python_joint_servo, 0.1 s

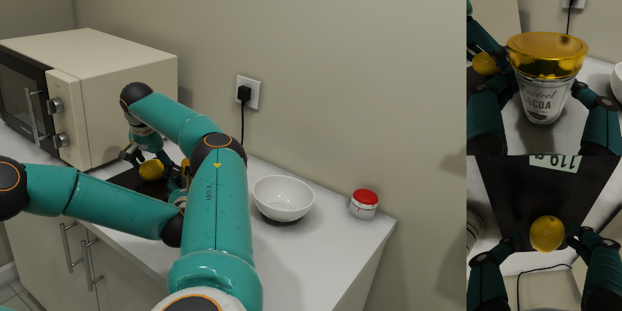R joints 117 38 -79 49 -100 77 163, 747 -136 61, 34 -7 -94, 55 82 14, 73, tips 0 -46 145, 12 44 147, -12 44 147. L joints 130 -4 -113 58 -148 64 27, 652 -249 67, 95 -18 -26, -18 -98 -1, 70, tips 0 45 145, 12 -42 146, -12 -42 146. Torso joints 373. Camera -133 -218 600, 86 -12 -49, -11 -99 6
right.servo_j([2.046, 0.658, -1.370, 0.851, -1.753, 1.341, 2.850])
right.gripper.move(0.073)
right.move_thumb(0.000, -0.046, 0.145)
right.move_index(0.012, 0.044, 0.147)
right.move_middle(-0.012, 0.044, 0.147)
left.servo_j([2.272, -0.067, -1.978, 1.007, -2.579, 1.117, 0.474])
left.gripper.move(0.070)
left.move_thumb(0.000, 0.045, 0.145)
left.move_index(0.012, -0.042, 0.146)
left.move_middle(-0.012, -0.042, 0.146)
torso.move(0.373)

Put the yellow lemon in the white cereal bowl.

right.servo_j([2.030, 0.638, -1.373, 0.813, -1.760, 1.316, 2.833])
right.gripper.move(0.067)
right.move_thumb(0.000, -0.043, 0.146)
right.move_index(0.012, 0.042, 0.147)
right.move_middle(-0.012, 0.041, 0.147)
left.gripper.move(0.055)
left.move_thumb(0.000, 0.008, 0.135)
left.move_index(0.012, -0.011, 0.140)
left.move_middle(-0.012, -0.013, 0.140)
